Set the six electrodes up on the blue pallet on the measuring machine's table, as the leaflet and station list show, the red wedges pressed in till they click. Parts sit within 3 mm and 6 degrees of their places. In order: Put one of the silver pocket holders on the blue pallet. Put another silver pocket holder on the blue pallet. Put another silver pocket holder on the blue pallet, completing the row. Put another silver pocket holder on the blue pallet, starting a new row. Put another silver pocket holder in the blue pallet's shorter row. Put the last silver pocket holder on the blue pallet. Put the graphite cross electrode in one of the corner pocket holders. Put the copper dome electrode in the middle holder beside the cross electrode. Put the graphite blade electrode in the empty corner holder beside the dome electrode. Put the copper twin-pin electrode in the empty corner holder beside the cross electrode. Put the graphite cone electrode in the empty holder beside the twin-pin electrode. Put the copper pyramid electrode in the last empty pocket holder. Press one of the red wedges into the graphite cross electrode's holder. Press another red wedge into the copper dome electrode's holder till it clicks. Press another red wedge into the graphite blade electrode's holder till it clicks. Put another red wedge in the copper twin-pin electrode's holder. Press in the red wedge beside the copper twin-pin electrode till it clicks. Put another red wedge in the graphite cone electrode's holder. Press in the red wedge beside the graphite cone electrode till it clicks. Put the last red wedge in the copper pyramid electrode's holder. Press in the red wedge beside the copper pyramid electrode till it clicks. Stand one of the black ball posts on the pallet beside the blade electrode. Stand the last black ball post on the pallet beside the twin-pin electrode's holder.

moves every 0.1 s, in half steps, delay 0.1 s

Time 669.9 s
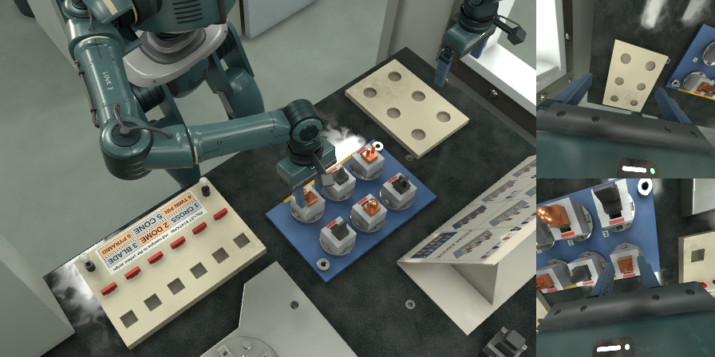C557 R516745398511598486420500440041e437686387 L595725462500600500424500435110e569673532

R490440500
R472448499
R444466494498500498503
R416484492490500492500
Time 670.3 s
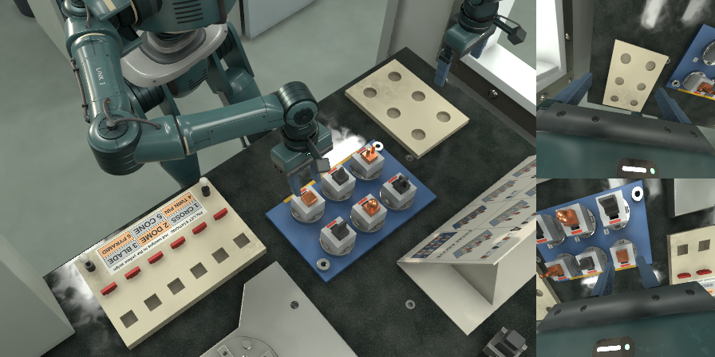C557 R512734398511598486420500440041e435681385 L595725462500600500424500435110e569673532

R397496490485500489500
R389504491488500491500
R391510491488500491500
R391516491486500491500
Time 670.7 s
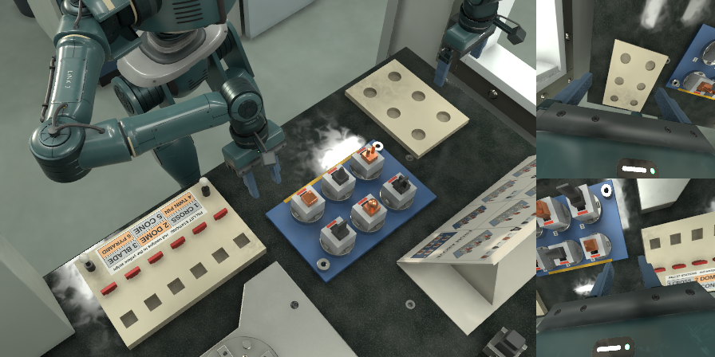C557 R490734396518596477420500440044e413680382 L595725462500600500424500436110e569673532

R406528492488500493500
R426544495
R454550498
R480542499500500500500
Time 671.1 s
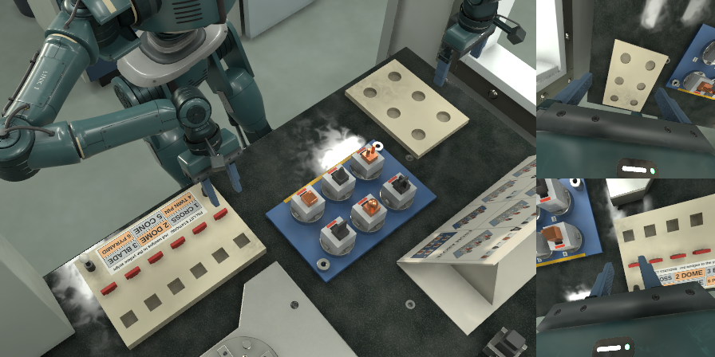C557 R472741395523593470420500440044e391683385 L595725462500600500424500436110e569673532

R496526500
R500512500
hold
hold
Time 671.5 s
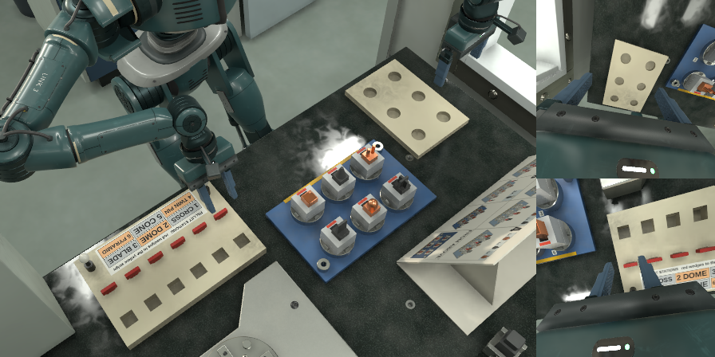C557 R471746395523593470420500440044e388686386 L595725462500600500424500435110e569673532

hold
R496514500
R492532502e502504502
R490550502
R492554502
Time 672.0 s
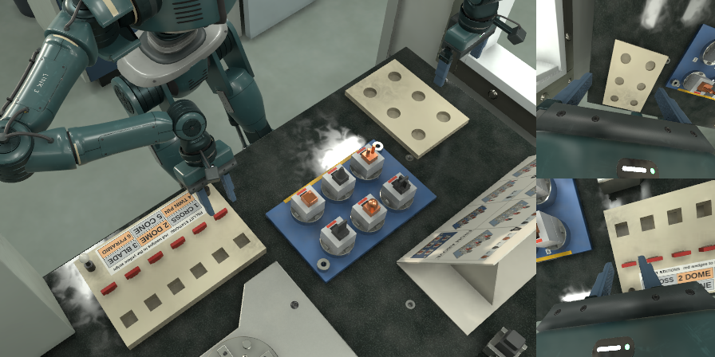C557 R470750395523593470420500440044e388686386 L595725462500600500424500435110e569673532

R494548502
R498532500
R500516500
hold
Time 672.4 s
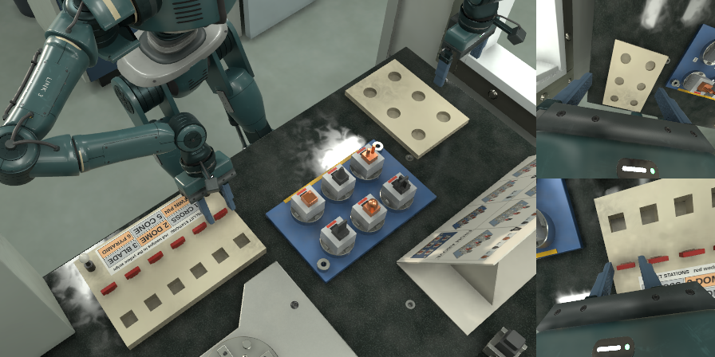C557 R469759395523593470420500440044e388689386 L595725462500600500424500436110e569673532

hold
R500500500500500500460
R500500500500500500460
R500500500500500500462
hold
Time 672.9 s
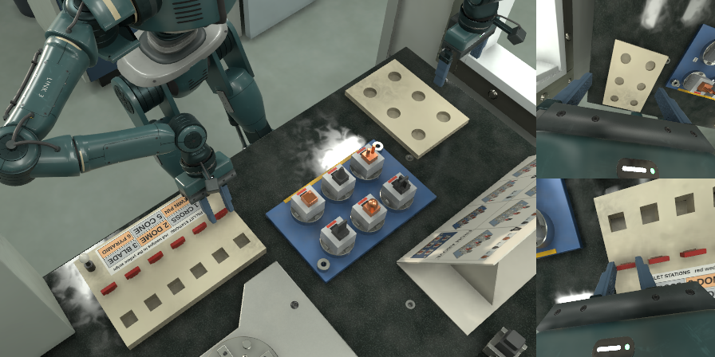C557 R469759395523593470420500440032e388690386 L595725462500600500424500435110e569673532

hold
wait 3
R500480500
R500456500
R502422498
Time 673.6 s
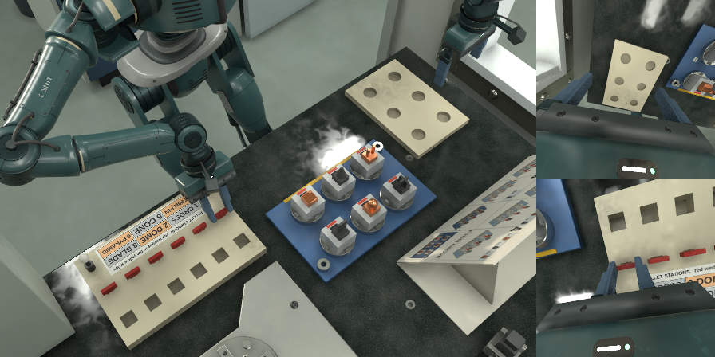C557 R469758395523593470420500440031e388689386 L595725462500600500424500435110e569673532

R506402498
R518394501
R536406504
R568430509e577466481
